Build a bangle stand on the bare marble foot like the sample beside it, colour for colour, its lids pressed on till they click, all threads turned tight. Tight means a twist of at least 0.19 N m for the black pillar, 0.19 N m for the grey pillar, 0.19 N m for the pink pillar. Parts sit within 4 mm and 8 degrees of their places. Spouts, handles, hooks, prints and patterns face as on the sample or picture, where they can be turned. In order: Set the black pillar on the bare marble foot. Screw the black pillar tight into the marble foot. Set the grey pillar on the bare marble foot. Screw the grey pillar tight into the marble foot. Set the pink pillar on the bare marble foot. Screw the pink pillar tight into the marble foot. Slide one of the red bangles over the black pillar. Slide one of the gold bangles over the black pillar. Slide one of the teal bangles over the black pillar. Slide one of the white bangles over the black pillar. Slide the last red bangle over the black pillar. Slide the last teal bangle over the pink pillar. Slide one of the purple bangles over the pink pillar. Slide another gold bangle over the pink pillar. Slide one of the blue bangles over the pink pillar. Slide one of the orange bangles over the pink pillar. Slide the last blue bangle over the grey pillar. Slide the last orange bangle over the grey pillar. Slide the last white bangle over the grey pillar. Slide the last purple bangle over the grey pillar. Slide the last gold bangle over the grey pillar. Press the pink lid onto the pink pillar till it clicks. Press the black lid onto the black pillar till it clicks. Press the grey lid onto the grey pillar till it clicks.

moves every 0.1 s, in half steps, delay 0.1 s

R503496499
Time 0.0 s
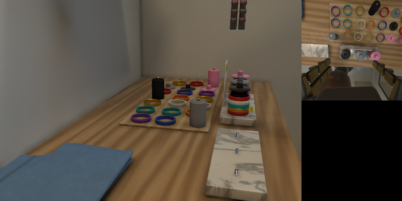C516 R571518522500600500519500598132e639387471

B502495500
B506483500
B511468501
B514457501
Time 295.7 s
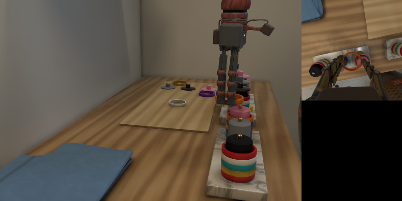C516 R550555444500600501541499591071e610402465

R512508425498482499500
R508510452496486499500
R504508474497490501500
R502502490497494501500
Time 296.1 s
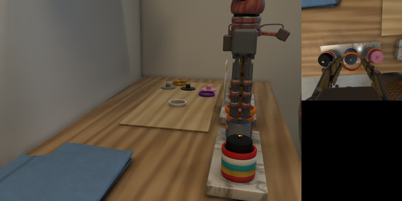C516 R552558430501600500530499595071e609404457

R503498497
hold
hold
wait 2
R501496503
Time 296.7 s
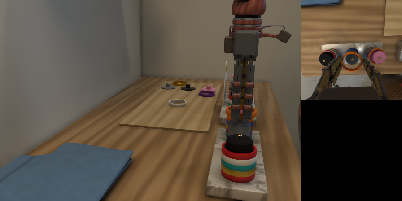C516 R552558429500600499528500596071e609404456

R502496505
hold
hold
hold
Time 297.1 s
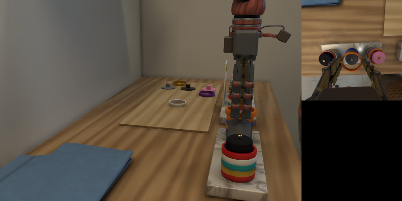C516 R552558430500600499528500596071e609404457

R504510501
R504526501
R504550501
R499564502
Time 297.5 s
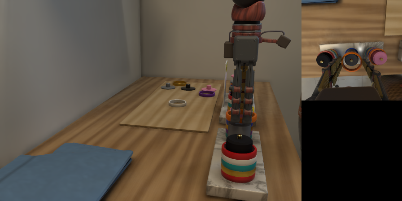C516 R552563430501600500528500596071e607406456

R501568503
R502558501
R504540501
R506526502
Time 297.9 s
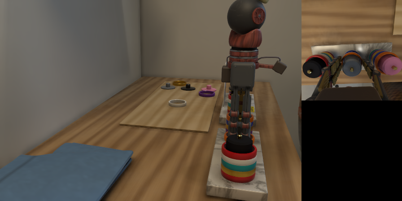C516 R552577429501600500528500596071e599415452

R504518501
R502514501
hold
hold
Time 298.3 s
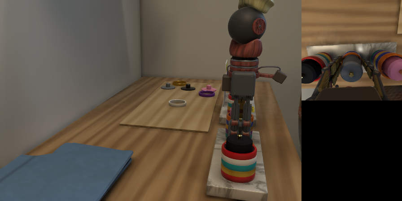C516 R552581430501600500528500596071e596418451

R501498503500500500513
hold
hold
hold
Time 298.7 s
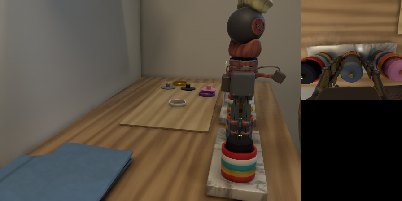C516 R552581430501600500528500596072e596418451

R502498501
hold
R504494501
R504482501
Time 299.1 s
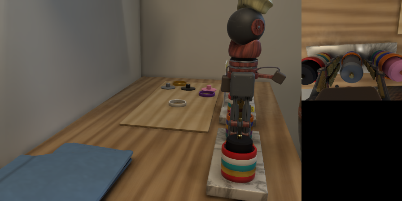C516 R552581430501600500528500596084e596419451

R502464501
R501434503
R503414503
R503414503
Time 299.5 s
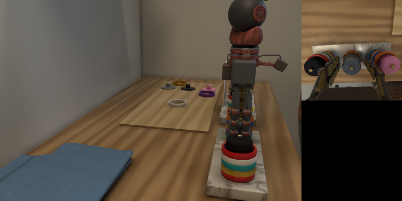C516 R552572430501600499528500596084e600414453

R502428505
R494446526
R489462556
R481478591
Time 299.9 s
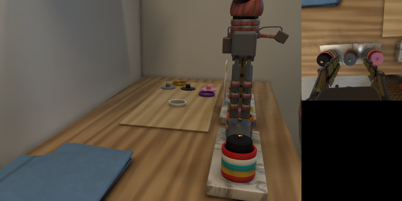C516 R551557435501600499528500596084e609404460

R477488618
R475494630
R475498630
R475504630
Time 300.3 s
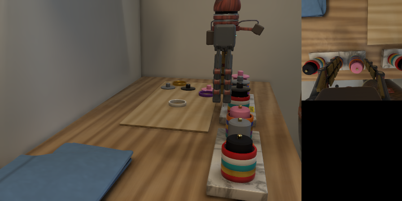C516 R546556458501600498528501596084e608402469

R473512629504500501500
R473520629
R474526627
R476532628
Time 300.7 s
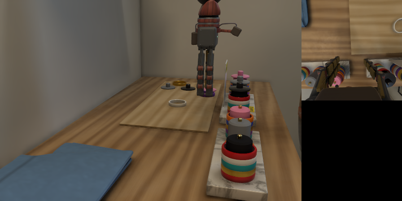C516 R540560485501600499528501596084e603405482

R474536627
R475538625
R475538625
R475538625
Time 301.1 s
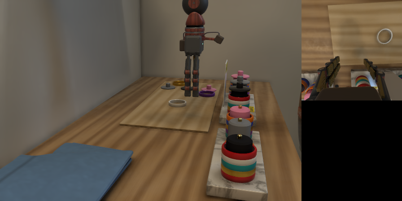C516 R534569515501600498528501596084e593414500

R475538623
R476536622
R477534613
R481528598
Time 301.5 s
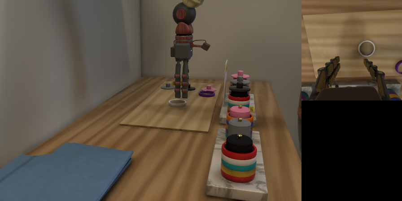C516 R529576538501600498528501596084e589422511

R485524576
R489514549
R494506528
R497500512
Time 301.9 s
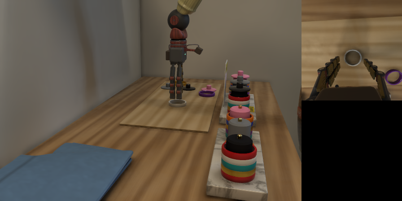C516 R526581553501600499528501596084e585430521

hold
hold
hold
hold
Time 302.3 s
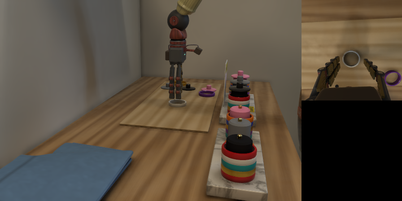C516 R525581554501600499528500596084e585431522

hold
R501498496
R502498494
hold
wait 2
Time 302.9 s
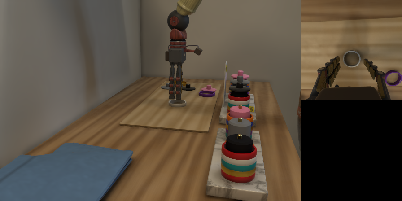C516 R525581553501600500528500596084e585431521

R501504498
R501514498
R503528499
R502532501
R500524500
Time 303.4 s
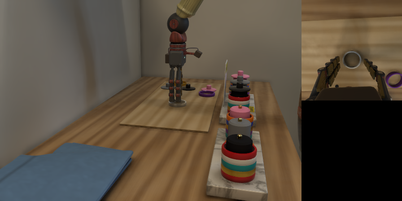C516 R525585553501600499528500596084e584433522

R501514498
hold
hold
hold
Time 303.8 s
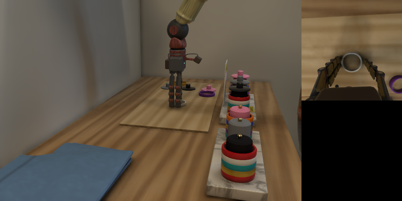C516 R525589553501600499528500596084e582436523

hold
R501498498500500500480
hold
hold
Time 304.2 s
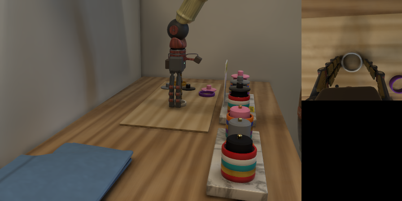C516 R525589553501600499528500596084e582436523

R503496499
hold
hold
hold
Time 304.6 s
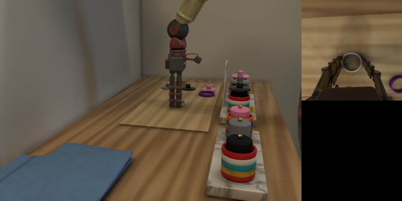C516 R525589553501600499528500596072e582436523

hold
R503494499
R503482499
R502468494
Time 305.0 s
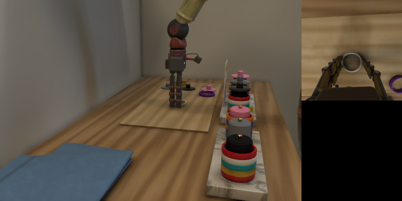C516 R526589553501600499528500596071e582436523

R506454472
R513448445
R520446411
R525448387
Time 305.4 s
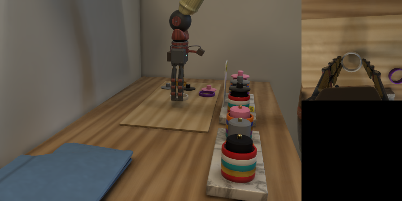C516 R527580545500600500528500596071e586429518

R529452376
R527454375
R529456376
R528456378
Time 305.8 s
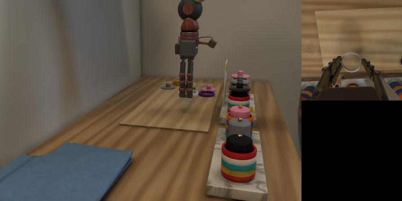C516 R533570519500600501528499596071e592417503

R528456378
R529456376
R529458376
R529462376
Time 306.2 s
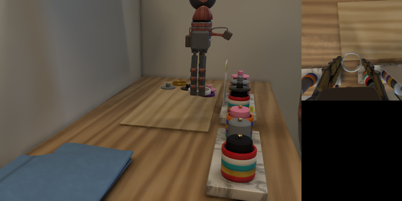C516 R538561493500600501528499596071e599408488

R527468375
R528476374
R529484372
R529492372
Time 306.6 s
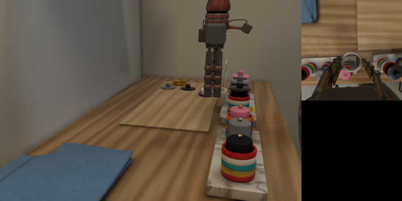C516 R544555466501600501528499596071e607403475

R528496374
R527502382
R524506400
R518510421
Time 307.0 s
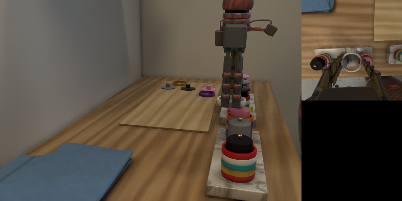C516 R550556439501600501528499596071e609402463

R512510449
R507508471
R504502489
hold
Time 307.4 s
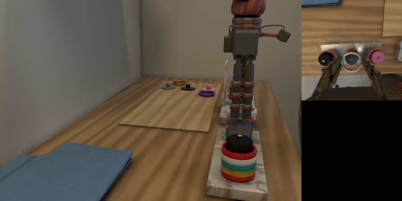C516 R552558429501600500528499596071e609404457

hold
hold
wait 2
R501496503
R500496504
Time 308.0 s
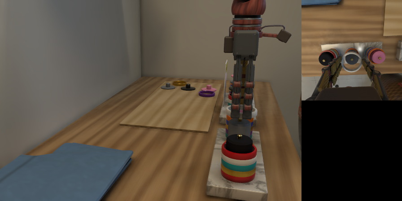C516 R552558429501600500528500596071e609404456

Re488496497
hold
R504498501
R504500501
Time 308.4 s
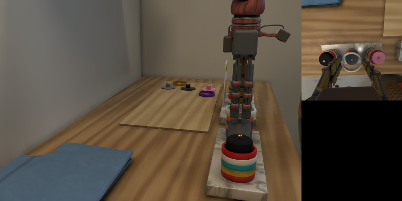C516 R552558430501600500528500596071e608404456

R504508501
R504520501
R504540501
R503556503
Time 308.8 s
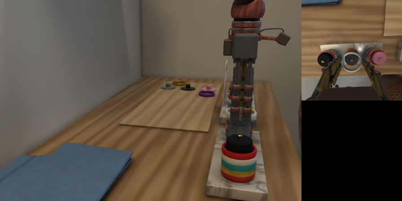C516 R552562430501600500528500596071e605407455

R503560503
R502548501
R504534501
R504522501
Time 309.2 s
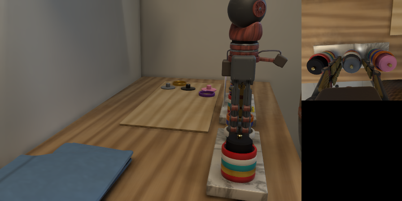C516 R552574430501600500528499596071e599414452

R502514501
R501510503
R501506503
hold
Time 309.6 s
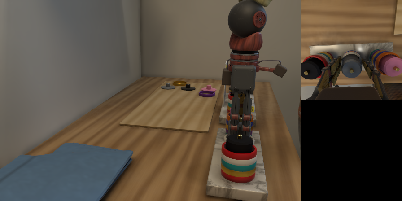C516 R552578430501600500528500596071e598416451

R504498501
hold
R504498501500500500513
hold
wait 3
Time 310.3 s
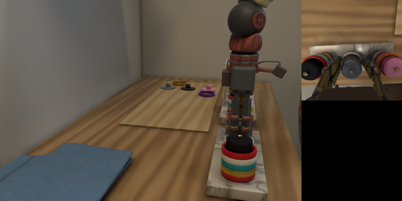C516 R552578430501600500528500596071e597416451

hold
hold
hold
R502494501
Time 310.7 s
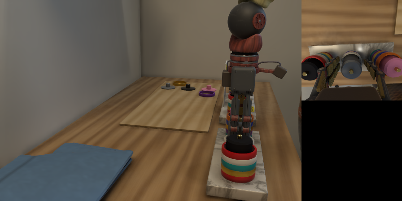C516 R552578430501600500528500596084e597416451

R502482501
R502466501
R501440503
R503422503
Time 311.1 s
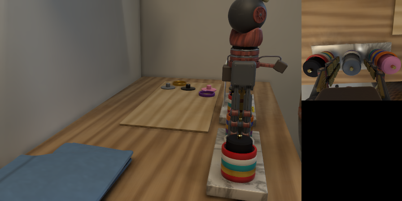C516 R552574430501600500528500596084e599414452

R502420505
R499434513
R488454536
R478470567
